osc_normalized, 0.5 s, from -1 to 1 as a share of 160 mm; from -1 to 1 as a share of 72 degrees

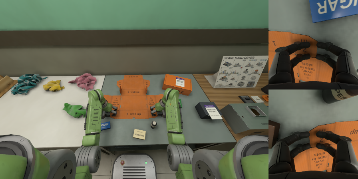R 440 -175 1, -1 20 -98, -1 98 20, 15, tips 18 -16 131, 18 15 130, -18 15 131, -18 -16 130. L 437 183 1, 0 -20 -98, -2 98 -20, 14, tips 18 15 131, 18 -15 131, -18 -15 130, -18 15 130. Base. Head 0 50. Camera 109 0 696, 65 0 -76, 0 -100 0

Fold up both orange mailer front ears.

[0.002, 0.052, 0.172, 0.000, 0.000, 0.000, 0.79, 0.000, 0.006, -0.008, 0.000, 0.000, 0.000, 0.000, 0.000, 0.000, 0.000, 0.000, 0.000, 0.003, -0.050, 0.173, 0.000, 0.000, 0.000, 0.78, 0.000, -0.004, -0.009, 0.000, 0.000, 0.000, 0.000, 0.000, 0.000, 0.000, -0.007, 0.001, 0.000, 0.000, 0.000, 0.000, 0.000]
